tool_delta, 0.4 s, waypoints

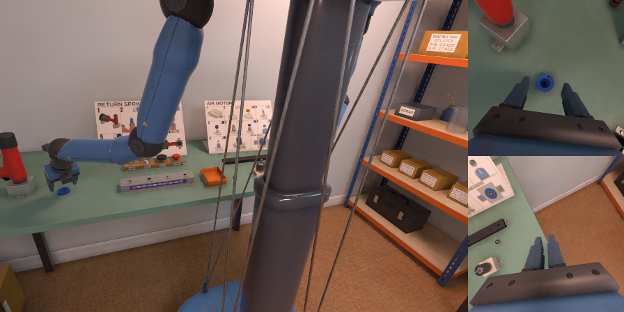R 453 402 1145, -4 87 50, 100 0 7, 13. L -613 557 802, -40 84 37, 68 0 74, 64. Base. Camera 603, 3 43 90, 100 -8 0

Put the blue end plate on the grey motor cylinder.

R500500500 L499499531500500500496 B500500500
